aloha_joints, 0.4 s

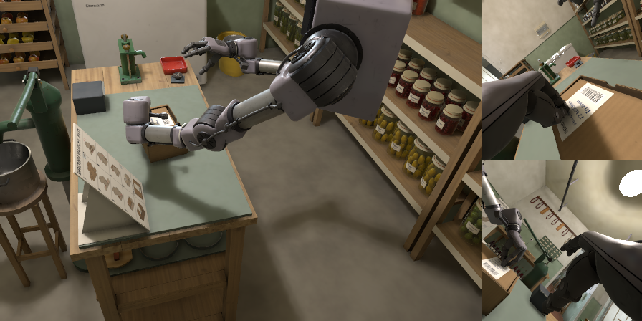R joints 5 29 71 -49 55 63, 551 -308 1024, 68 49 -55, 28 51 81, 96, tips 15 -12 123, 26 106 124, 5 106 125, -11 40 66, -27 37 59. L joints 39 -11 30 -126 47 93, 630 -79 896, 16 -30 -94, -47 82 -34, 0, tips 13 -46 121, 21 -49 125, 5 -50 125, -11 -51 122, -29 -52 110. Torso joints 549. Base. Camera -22 905 1726, 22 -72 -66, -94 -34 6
[0.675, -0.191, 0.528, -2.203, 0.817, 1.632, 0.00, 0.013, -0.046, 0.121, 0.021, -0.049, 0.125, 0.005, -0.050, 0.125, -0.011, -0.051, 0.122, -0.029, -0.052, 0.110, 0.095, 0.508, 1.239, -0.857, 0.969, 1.091, 1.00, 0.015, -0.012, 0.123, 0.026, 0.106, 0.124, 0.005, 0.106, 0.125, -0.011, 0.040, 0.066, -0.027, 0.037, 0.059, 0.549, 0.000, 0.000, 0.000]

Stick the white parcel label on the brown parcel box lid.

[0.675, -0.187, 0.513, -2.201, 0.816, 1.624, 0.00, 0.018, -0.066, 0.111, 0.020, -0.035, 0.118, 0.005, -0.042, 0.121, -0.011, -0.051, 0.122, -0.029, -0.052, 0.110, 0.092, 0.508, 1.243, -0.857, 0.967, 1.092, 1.00, 0.015, -0.013, 0.123, 0.026, 0.106, 0.124, 0.005, 0.106, 0.125, -0.011, 0.040, 0.066, -0.027, 0.038, 0.059, 0.549, 0.000, 0.000, 0.000]
